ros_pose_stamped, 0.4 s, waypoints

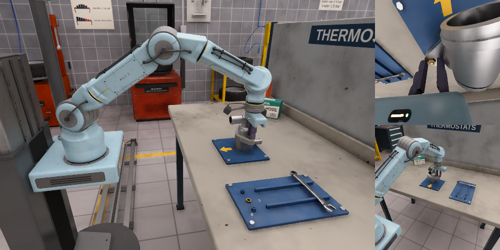R 681 -134 95, 0 1 -100, 11 99 1, 20. Base. Camera 312 -816 440, 17 90 -39, 98 -19 0
pose: {position: {x: 0.6811, y: -0.1337, z: 0.0955}, orientation: {x: -0.056, y: -0.998, z: -0.003, w: 0.001}}
gripper: {position: 0.0201}
base: {forward: 0.0000, left: 0.0000, turn_left: 0.000}

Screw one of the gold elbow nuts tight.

pose: {position: {x: 0.6768, y: -0.1368, z: 0.0949}, orientation: {x: 0.167, y: -0.986, z: -0.002, w: -0.003}}
